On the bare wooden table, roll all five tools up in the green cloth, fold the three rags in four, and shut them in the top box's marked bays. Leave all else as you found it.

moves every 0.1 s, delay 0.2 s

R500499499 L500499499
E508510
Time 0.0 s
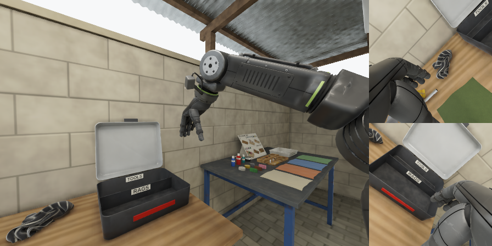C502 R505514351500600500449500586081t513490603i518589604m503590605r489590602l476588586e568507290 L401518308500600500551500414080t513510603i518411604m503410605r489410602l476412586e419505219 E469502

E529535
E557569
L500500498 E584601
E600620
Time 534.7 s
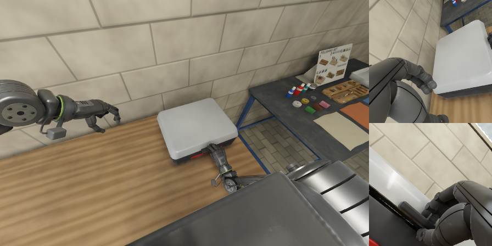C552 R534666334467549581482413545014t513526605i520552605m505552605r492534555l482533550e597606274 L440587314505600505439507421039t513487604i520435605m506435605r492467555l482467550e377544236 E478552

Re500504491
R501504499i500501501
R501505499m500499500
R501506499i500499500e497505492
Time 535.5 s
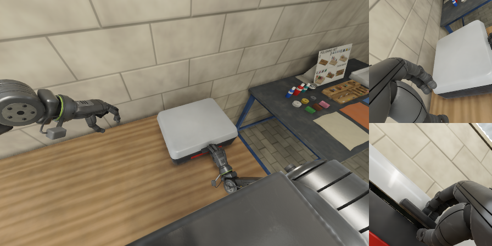C552 R535668333467549581481413546018t513526604i520556606m506556606r492534555l482533550e597608271 L440587314505600505439507421039t513487604i520435605m506435605r492467555l482467550e377544236 E478552

R500507501i500495499m499494498
R500507500i499495499m500494498
R500507500i499495499m500493498
R500507500i499494499
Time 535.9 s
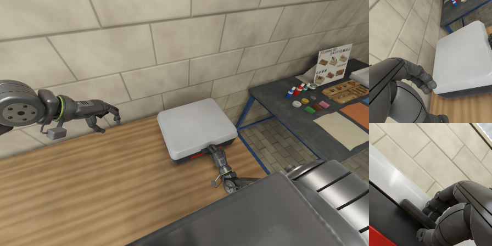C552 R535669333467549581481413545017t513526605i521555606m505556606r492534555l482533550e596609270 L440587314505600505439507421039t513487604i520435605m506435605r492467555l482467550e377544236 E478552

R500508501498500499500m500492498
R500508501i499492498m500491497
Rm500490497
R499508502i498490498m500488497
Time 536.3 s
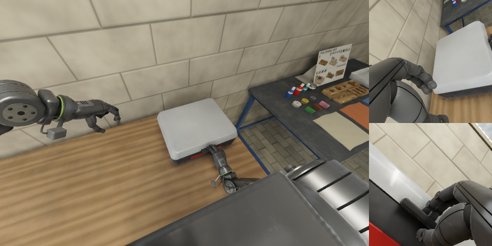C552 R535670333467549581481413545019t513526605i521557606m505557606r492534555l482533550e595610270 L440587314505600506439507421039t513487604i520435605m506435605r492467555l482467550e377544237 E478552

Rm499487496
Ri498488497m499486496
Rm499485495
Ri499487496m500484495
Ri499486496m500484494
R500506502i498486496m500483494
R499505502i498486496m499483494
R499504502i497485496m499482494
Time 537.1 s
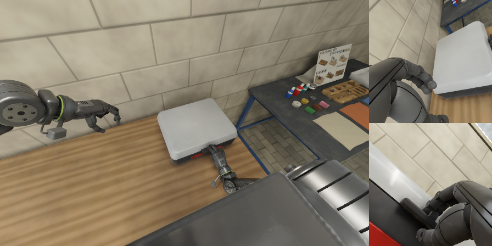C552 R535670334468549581481413545019t513526605i521556606m506557606r492534555l482533550e595610270 L440587315505600506439507421039t513487604i520435605m506435605r492467555l482467550e377544237 E478552

R499503502m499482493
R500504502497500500500i498487496m499483493
R500505501
hold
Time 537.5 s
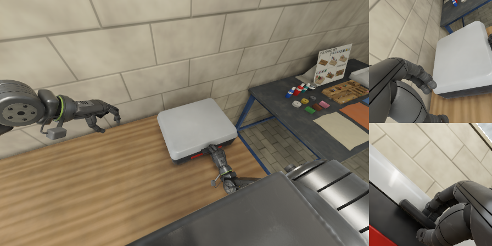C552 R535669334468549581481413545015t513526605i520553605m506554606r492534555l482533550e596609270 L440587314505600506439507421039t513487604i520435605m506435605r492467555l482467550e377544237 E478552

R501506500498499499500i498490496
hold
hold
Ri499491497
